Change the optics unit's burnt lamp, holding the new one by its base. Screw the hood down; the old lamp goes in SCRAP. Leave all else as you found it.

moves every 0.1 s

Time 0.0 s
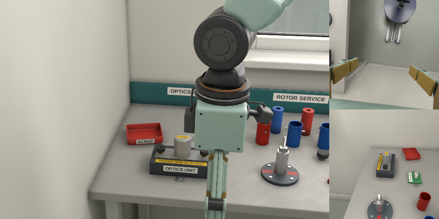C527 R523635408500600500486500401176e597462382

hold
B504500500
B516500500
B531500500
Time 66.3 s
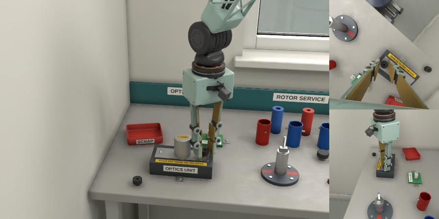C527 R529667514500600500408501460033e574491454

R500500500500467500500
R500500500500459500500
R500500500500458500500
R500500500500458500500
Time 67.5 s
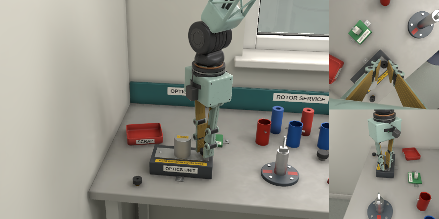C527 R529667514501600500555500417026e574491454

R500500500500464501510
R500500500500492500507
R500500500500523500500
R500500500500539500500
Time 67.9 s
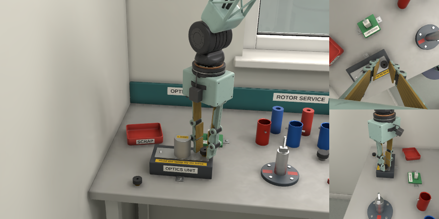C527 R529667514500600500567500425036e574491455

R500500500500542500500
R500500500500542500500
R500500500500541500500
R500500500500541500500
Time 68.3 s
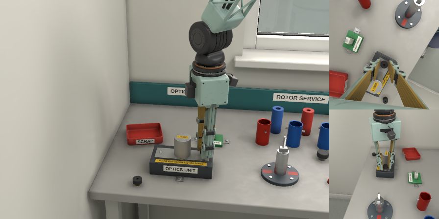C527 R529667514500600500512500401033e574491455

R500500500500541500500
R500500500500541500500
R500499500500541500500
R500500500500542500500
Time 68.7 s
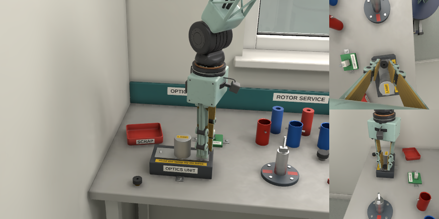C527 R529667514500600500460500408033e574491454

R500500500500542500500
R500500500500541500500
R500500500500541500500
R500500500500523500488
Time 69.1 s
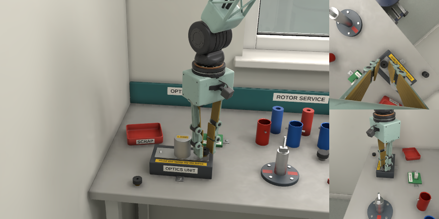C527 R529667514500600500411500455033e574491454

R500500500500491500500
R500500500500467500500
R500500500500458500500
R500500500500458500500
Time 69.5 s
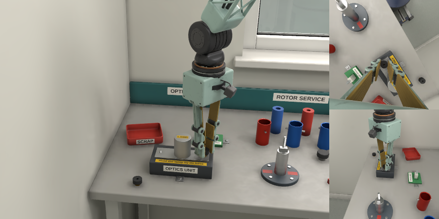C527 R529667514500600500430500429027e574491454

R500500500500458500492
R500500500500458500500
R500500500500459500500
R500500500500459500500
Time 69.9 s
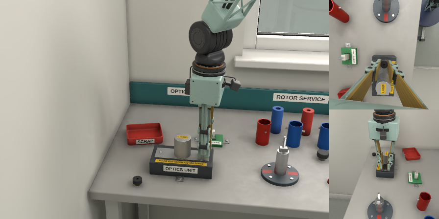C527 R529667514500600500483500401026e574491454

R500500500500459500500
R500500500500459500500
R500500500500459500500
R500500500500459500500
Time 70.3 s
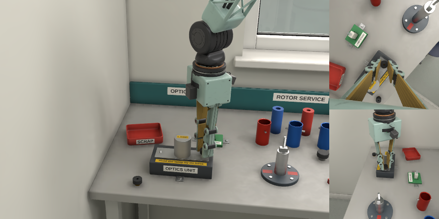C527 R529667514500600500542500409026e574491454

R500500500500458499500
R500500500500461499500
R500500500500476500500
hold
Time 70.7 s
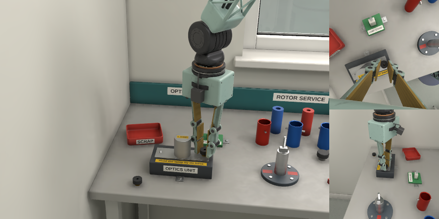C527 R529667514500600500581500442026e574491454

R500500500500499500500
hold
hold
R500500500499517500510
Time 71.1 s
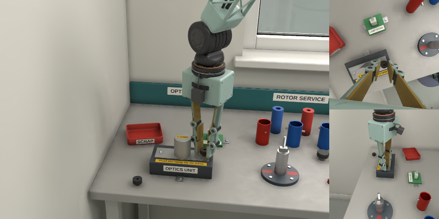C527 R529667514500600501582500443026e574491454

R500500500499534501506
R500500500500541500500
R500500500500541500500
R500500500500541500500
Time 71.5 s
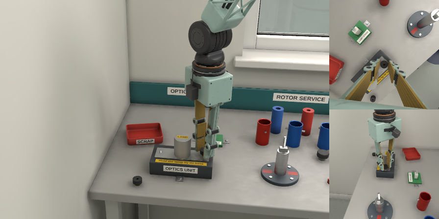C527 R529667514500600500541500409033e574491454

R501500500500542500500
R500500499500542500500
R499500500500541500500
R500500500500541500500
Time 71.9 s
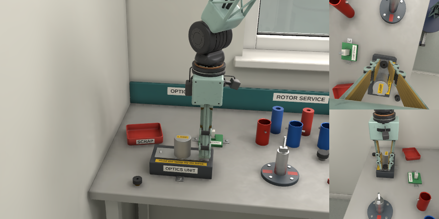C527 R529667514500600500489500401033e574491454

R500500500500541500500
R500500500500541500500
R500500500500541500500
R500500500500541500500
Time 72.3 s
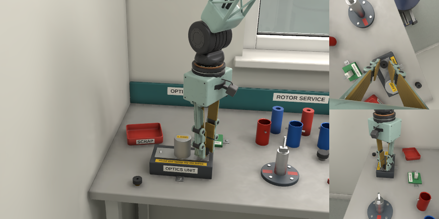C527 R529667514500600500429500430033e574491454

R500500500500541500500
R500500500500523500489
R500500500500491500500
R500500500500467500500
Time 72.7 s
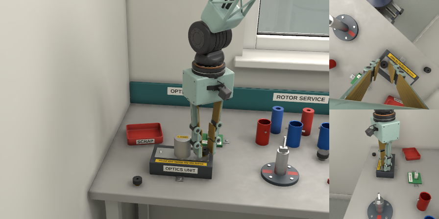C527 R529667514500600500412500453032e574491454

R500500500500458500500
R500500500500458500500
R500500500500459500500
R500500500500459500493
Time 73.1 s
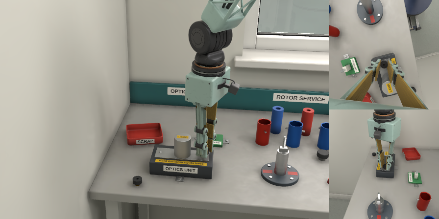C527 R529667514500600500448500414026e574491454

R500500500500459500504
R500500500500459500500
R500500500500459500500
R500500500500459500500
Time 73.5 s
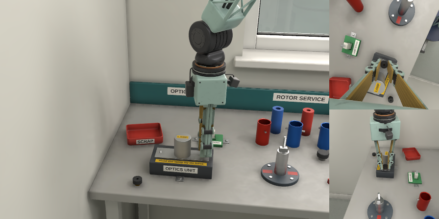C527 R529667514500600500513500401026e574491454

R500500500500459500500
R500500500500459500500
R500500500500458500500
R500500500500464500510
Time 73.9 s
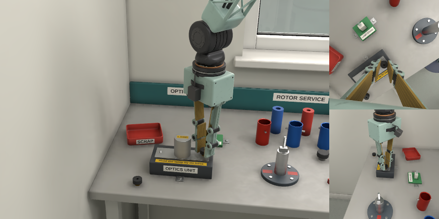C527 R529667514500600500568500426026e574491455

R500500499500492500507
R500500499500523500500
R500500500500539500500
R500500501500542500500
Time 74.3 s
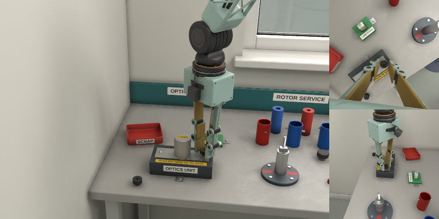C527 R529667514500600500555500416033e574491454

R500500500500542500500
R500500500500542500500
R500500500500542500500
R500500500500541500500
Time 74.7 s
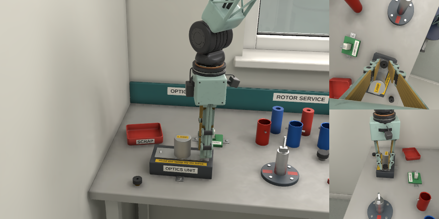C527 R529667514500600500496500400033e574491454

R500500500500541500500
R500500500500541500500
R500500500500541500500
R500500500500541500500
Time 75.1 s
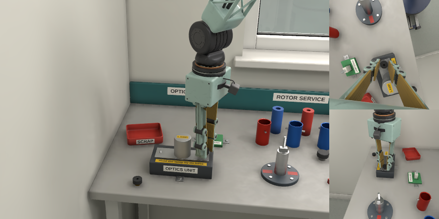C527 R529667514500600500440500420033e574491454

R500500500500541500500
R500500500500541500500
R500500500500523500488
R500500500500491500500
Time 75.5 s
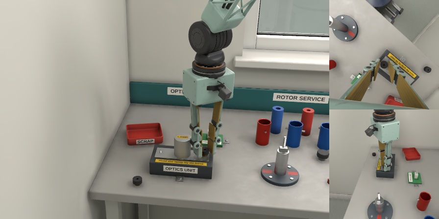C527 R529667514500600500409500459033e574491454

R500500500500467500500
R500500500500459500500
R500500500500458500500
R500500500500458500492
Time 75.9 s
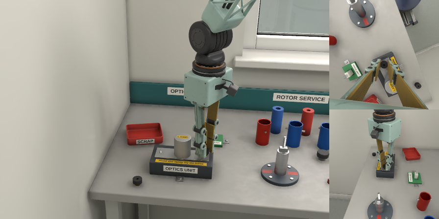C527 R529667514500600500441500419027e574491454

R500500500500458500500
R500500500500459500500
R500500500500459500500
R500500500500459500500
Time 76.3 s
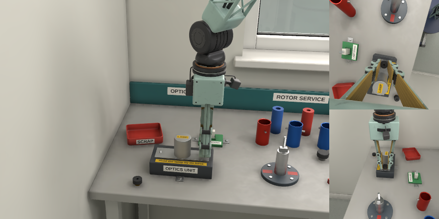C527 R529667514500600500498500400026e574491454

R500500500500459500500
R500500500500459500500
R500500500500459500500
R500500499500458499500
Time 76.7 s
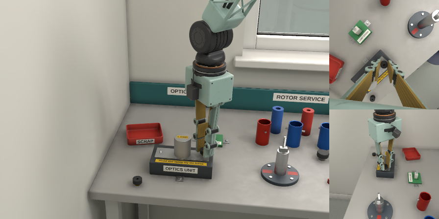C527 R529667514500600500555500417026e575491455

R500500499500461500500
R500500499500475500500
hold
hold
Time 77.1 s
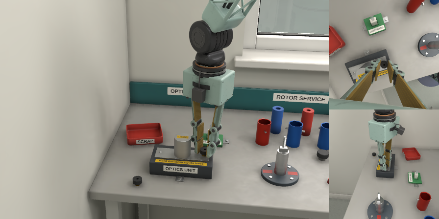C527 R529667514500600500582500443026e574491454

hold
R500500499500517500510
R500500499500534500506
R500500500500542500500
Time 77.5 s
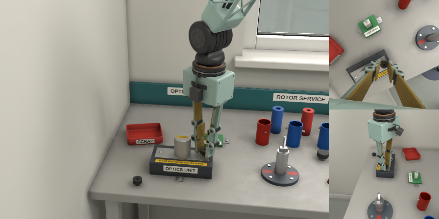C527 R529667514500600500567500426030e574491454

R500500500500543500500
R500500500500542500500
R500500500500542500500
R500500500500541500500
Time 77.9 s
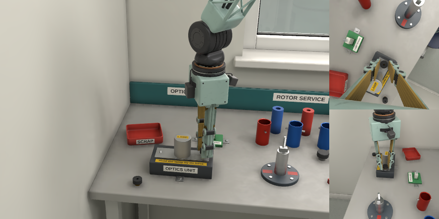C527 R529667514500600500512500401033e574491454

R500500500500541501500
R500500500500541501500
R500500500500541500500
R500500500499541500500
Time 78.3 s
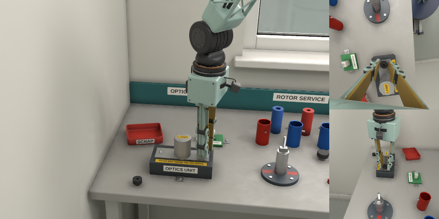C527 R529667514500600500460500408033e574491454

R500500500499541500500
R500500501500541500500
R499500500500541500500
R500500499500523500489
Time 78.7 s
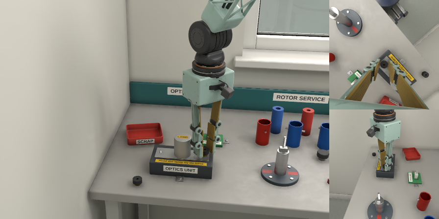C527 R529667514500600500411500454033e574491454

R501500500500491500500
R500500500500467500500
R500500500500459500500
R500500500500458500500
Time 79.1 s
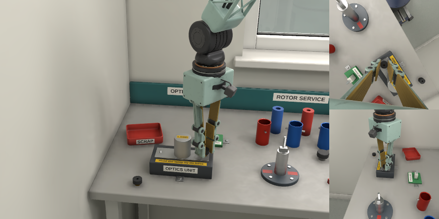C527 R529667514500600500425500434026e574491454

R500500500500458500493
R500500500500459500504
R500500500500459500500
R500500500500459500500
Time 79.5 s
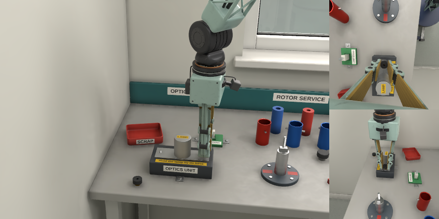C527 R529667514500600500476500403026e574491455

R500500500500459500500
R499500500500459500500
R499500500500458500500
R500500500500458500500
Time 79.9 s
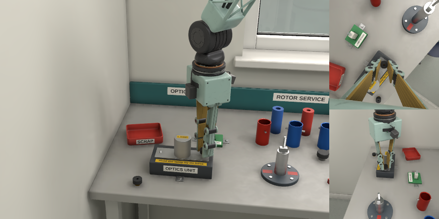C527 R529667514500600500543500410026e574491455

R500500500500459500500
R500500499500465500510
R500500499500492500507
R500500499500523500500
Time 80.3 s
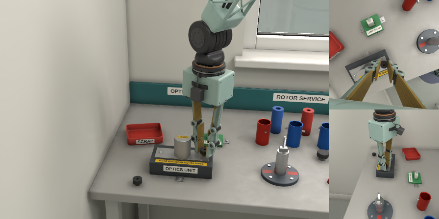C527 R529667514500600500578500437027e574491454

R500500500500539500500
R500500500500542500500
R500500500500542500500
R500500500500542500500
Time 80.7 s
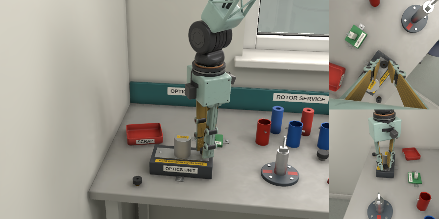C527 R529667514500600500527500404033e574491454

R500500500500541500500
R500500500500541500500
R500500500500541500500
R500500500500541500500
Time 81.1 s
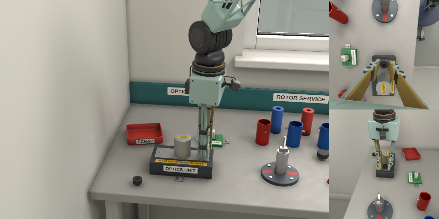C527 R529667514500600500474500403033e574491454

R500500500500541500500
R500500500500541500500
R500500500500541500500
R500500500500542500500
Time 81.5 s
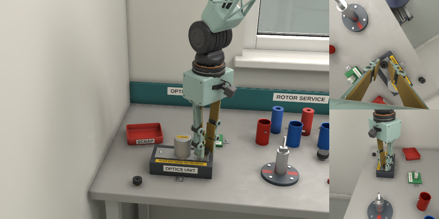C527 R529667514500600500419500441033e574491454

R500500500500523500488
R500500500500491500500
R500500500500467500500
R500500500500459500500
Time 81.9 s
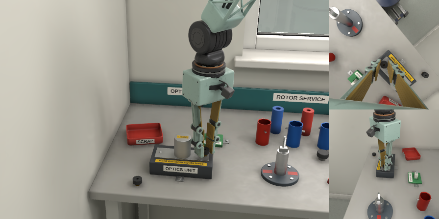C527 R529667514500600500420500441027e574491454

R500500500500458500500
R500500500500458500492
R500500500500458500500
R500500500500459500500
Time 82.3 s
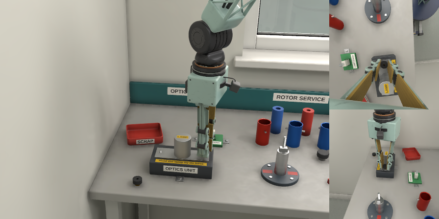C527 R529667514500600500469500405026e574491454

R500500500500459500500
R500500500500459500500
R500500500500459500500
R500500500500459500500
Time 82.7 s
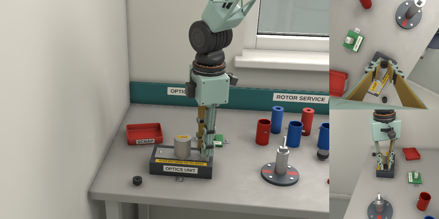C527 R529667514500600500528500404026e574491454

R500500500500458500500
R500500500500458500500
R500500499500461500500
R500500499500476500500
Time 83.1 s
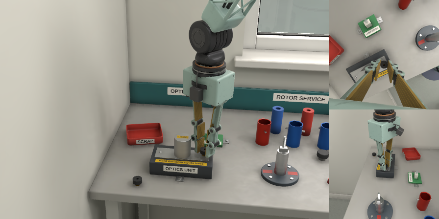C527 R529667514500600500577500437026e574491454

R500500499500491500500
hold
hold
R500500499500518500510
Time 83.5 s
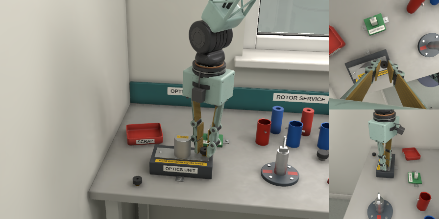C527 R529667514500600500582500443026e574491454

R500500499500535500506
R500500499500542500500
R500500500500542500500
R500500501500542500500
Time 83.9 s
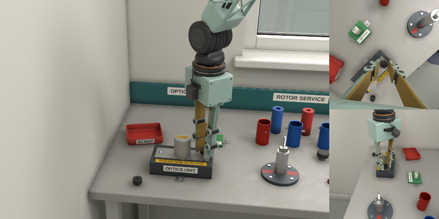C527 R529667514500600500541500409033e574491454

R500500500500542500500
R500500500500541500500
R500500500500541500500
R500500500500541501500
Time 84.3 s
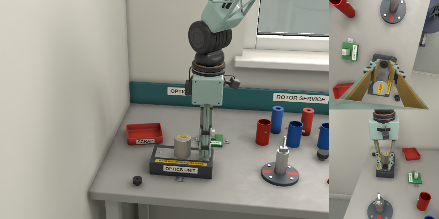C527 R529667514500600500482500402033e574491454

R500500500500541501500
R500499500500541500500
R500500500500542500500
R500500500500542500500
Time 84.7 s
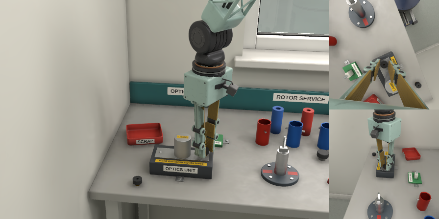C527 R529666514500600500429500430033e574490454

R500500500500541500500
R499500500499523500489
R500500500500491500500
R500500500500467500500
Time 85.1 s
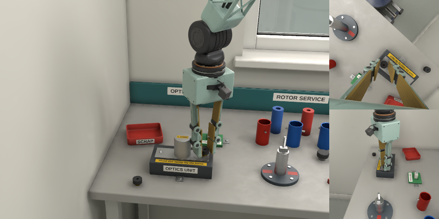C527 R529666514500600500412500453031e574491454

R500500500500458500500
R500500500500457500500
R500500500500458500500
R500500500500459500492
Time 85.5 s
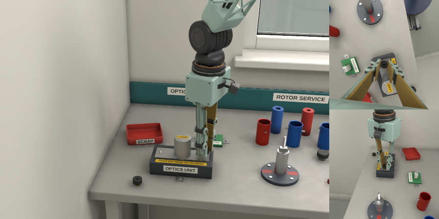C527 R529666514500600500455500411027e574491454

R500500500500459500500
R500500500500458500500
R500500500500458500500
R500500500500459500500
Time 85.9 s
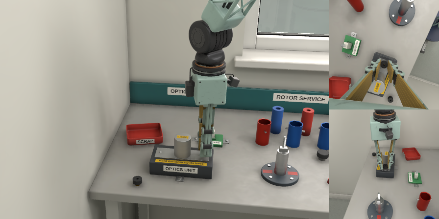C527 R529666514500600500514500401026e574491454

R500500500500459500500
R500500500500459500500
R500500500500459500500
R500500500500464500510
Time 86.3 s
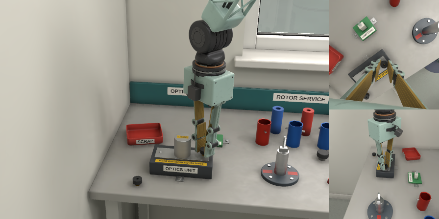C527 R529666514500600500568500426026e574491455

R500500500500492500506
R500500500500523500500
R500500500500539500500
R500500500500542500500
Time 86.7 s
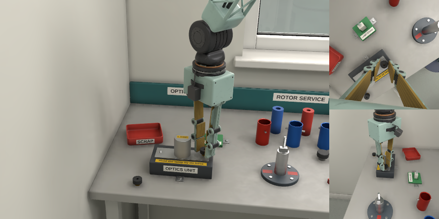C527 R529666514500600500555500416033e574491454

R500500500500542500500
R500500500500542500500
R500500500500541500500
R500500500500541500500
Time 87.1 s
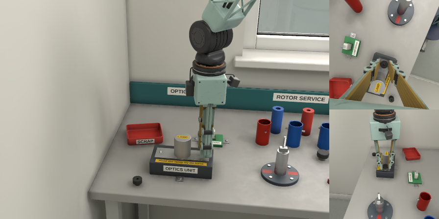C527 R529666514500600500497500400033e575491454

R500500500500541500500
R500500500500542500500
R500500500500541500500
R500500500500541500500
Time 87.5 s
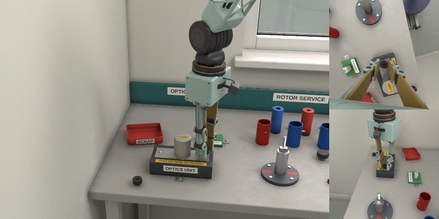C527 R529666514500600500440500420033e574490454

R500500500500541500500
R500500500500541500500
R500500500499523500489
R500500500500491500500
